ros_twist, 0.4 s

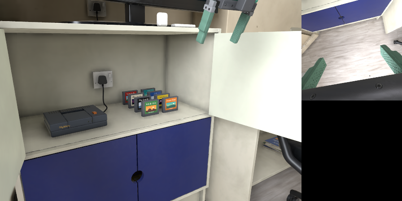R 477 -33 946, 40 0 -92, 0 -100 0, 110. Base. Camera 68 404 941, 83 -48 -27, -50 -86 0

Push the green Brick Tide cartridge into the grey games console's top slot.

twist: {linear: {x: 0.028, y: -0.126, z: 0.067}, angular: {x: 0.02, y: -0.34, z: 0.00}}
gripper: {position: 0.110}
cmd_vel: {linear: {x: 0.000, y: 0.000}, angular: {z: 0.000}}
